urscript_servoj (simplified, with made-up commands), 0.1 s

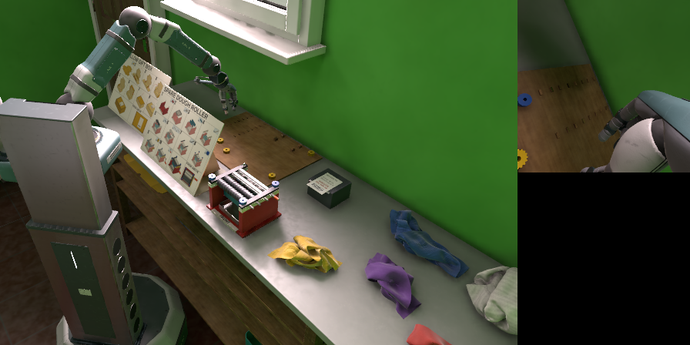R joints 41 41 92 16 -24, 534 -406 1026, -20 -14 -97, 92 -37 -14, 24, tips 15 20 125, 15 74 126, 6 43 74. Torso joints 747. Base. Camera -1051 -747 1890, 80 11 -59, 15 -99 2
servoj([0.7087, 0.7199, 1.6036, 0.2773, -0.4146])
rq_move(192)
set_thumb([0.015, 0.020, 0.125])
set_index([0.015, 0.074, 0.126])
set_middle([0.006, 0.043, 0.074])
set_torso([0.747])
set_base([0.000, 0.000, 0.0000])

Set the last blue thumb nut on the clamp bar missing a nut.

servoj([0.6078, 0.7915, 1.5490, 0.2807, -0.4242])
rq_move(193)
set_base([0.000, 0.000, 0.0001])
